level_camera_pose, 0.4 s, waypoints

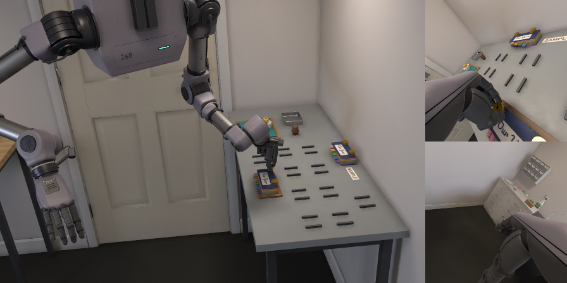R -420 681 949, 0 100 0, 53 0 -85, 96, tips 15 -12 123, 26 105 124, 5 106 125, -16 106 122, -40 102 103. L 149 846 1470, 0 100 0, -39 0 -92, 16, tips 15 -31 124, 22 -62 125, 5 -62 125, -12 -43 56, -28 -40 51. Base. Camera 1709, -4 45 89, 100 8 0
R395670487500600500553500415096t500500500i500500500m500500500r500500500l500500500 L537712617500600500461500408016t500500500i500500500m500500500r500500500l500500500 B500500500

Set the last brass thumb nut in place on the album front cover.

L537713617500600500461500408001t503477492i499512496m500510496r500501500
